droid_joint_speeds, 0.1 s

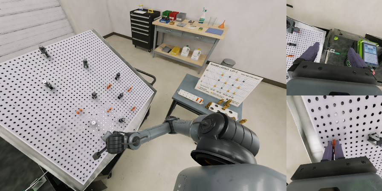R joints 16 22 -46 124 11 -99 132, 453 -87 983, 52 -3 -85, 85 -4 52, 10. L joints -11 146 40 115 -75 55 149, 383 261 1338, 0 0 -100, 0 100 0, 94. Torso joints 484. Base. Head -60 52. Camera 198 -65 1610, 31 -53 -79, -86 -51 0

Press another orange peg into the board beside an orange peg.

[0.00, 0.00, 0.00, 0.00, 0.00, 0.00, 0.00, 1.00, 0.00, 0.00, 0.00, 0.00, 0.00, 0.00, 0.00, 0.00, 0.000, 0.000, 0.000, 0.00, 0.00, 0.00]
